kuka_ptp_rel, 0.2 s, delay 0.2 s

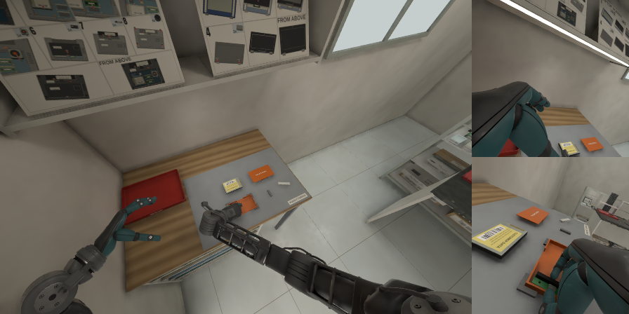R joints 15 -1 -40 73 -33 -102 130, 483 -129 11, 25 -9 -97, 0 -100 9, 10, tips 17 29 106, 17 64 109, 6 43 72, -10 40 64. L joints -1 4 10 129 58 -80 21, 458 136 340, 0 -84 -54, -99 8 -13, 96, tips 15 12 123, 21 -106 124, 4 -106 125, -13 -107 122. Torso joints 476. Base. Camera 227 -31 832, 55 -25 -80, -42 -91 0

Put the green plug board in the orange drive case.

R: PTP_REL {A1 0.03, A2 -0.08, A3 -0.06, A4 -0.47, A5 -0.10, A6 0.18, A7 0.18}
R: GRIP(9.5)
